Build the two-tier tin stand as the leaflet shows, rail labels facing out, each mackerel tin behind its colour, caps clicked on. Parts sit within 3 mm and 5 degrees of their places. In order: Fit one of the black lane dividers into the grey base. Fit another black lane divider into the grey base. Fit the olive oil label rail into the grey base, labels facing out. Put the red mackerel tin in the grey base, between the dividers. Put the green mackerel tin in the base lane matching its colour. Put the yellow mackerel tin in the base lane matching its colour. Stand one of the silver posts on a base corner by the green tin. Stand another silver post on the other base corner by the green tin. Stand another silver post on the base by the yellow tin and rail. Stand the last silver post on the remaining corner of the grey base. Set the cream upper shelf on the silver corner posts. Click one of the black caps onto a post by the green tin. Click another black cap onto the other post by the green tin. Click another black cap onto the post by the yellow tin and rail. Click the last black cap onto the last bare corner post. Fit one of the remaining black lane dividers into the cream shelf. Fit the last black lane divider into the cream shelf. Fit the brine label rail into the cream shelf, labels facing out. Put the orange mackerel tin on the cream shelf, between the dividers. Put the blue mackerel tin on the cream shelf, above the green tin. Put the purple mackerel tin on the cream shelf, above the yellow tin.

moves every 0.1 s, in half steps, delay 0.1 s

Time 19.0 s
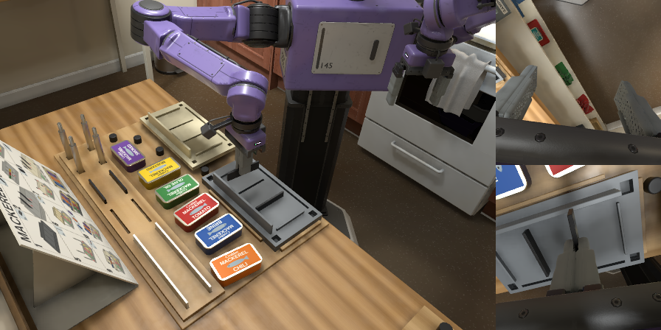C542 R505668431499600500442499581004e445602489 L600627452500600500600500505094e677567485

R511552507
hold
hold
hold
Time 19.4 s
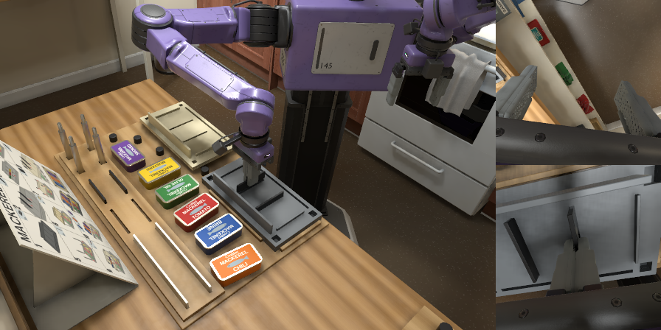C542 R508677433500600500436500577004e446603486 L600627452500600500600500505094e677567485

hold
R500500500500498500500
R500504500
R497506499
R497510499502498499500
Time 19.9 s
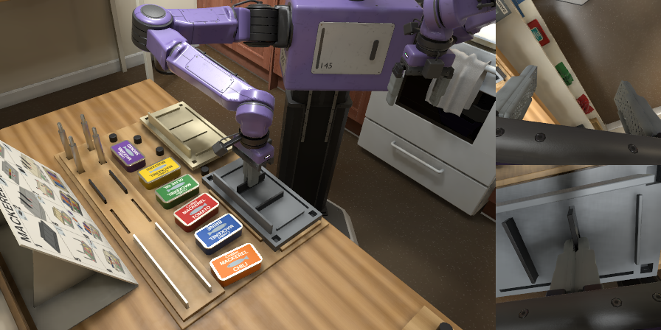C542 R508678433500600500435500576004e446603486 L600627452500600500600500505094e677567485

R500510500
R500510500
R500510500
R500510500
